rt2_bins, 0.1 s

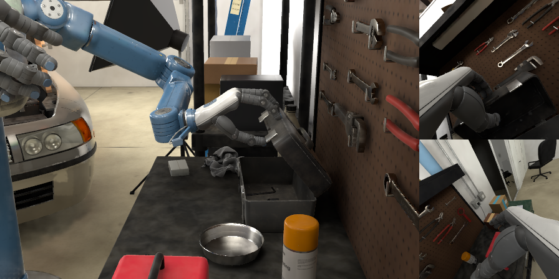R 823 -66 504, 36 78 -51, 86 -49 -15, 136, tips 21 -16 175, 30 148 177, 6 149 178, -18 150 173, -40 147 146. L 730 555 235, 61 65 -46, -31 -33 -89, 59, tips 21 -26 177, 30 -106 177, 6 -106 177, -18 -108 173, -39 -111 155. Camera 1545 -371 596, -71 63 -31, 66 75 -1

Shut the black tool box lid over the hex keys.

0 128 128 128 128 128 128 0 128 128 128 128 128 128 128 128 128 128 128 128 128 128 128 124 124 128 131 125 128 131 128 131 128 128 125 128 128 125 128 128 125 128 128 125 128
